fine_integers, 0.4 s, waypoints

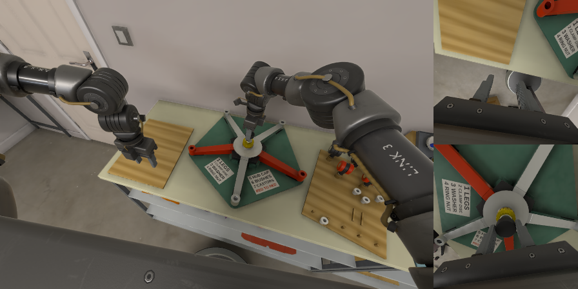R 642 -54 150, 0 -1 -100, 95 -31 0, 41. L 399 311 203, 0 0 -100, -12 -99 0, 51. Base. Head 9 52. Camera 124 13 710, 61 10 -79, 16 -99 0
64233,-5396,14961,25376,18473,-105,4051,39924,31056,20286,-31321,1824,55,5079,0,0,0,1606,9066

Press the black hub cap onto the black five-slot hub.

64265,-5593,14361,25386,18468,-108,2934,39896,31054,20221,-31371,1792,189,5078,1,0,1,1668,9066
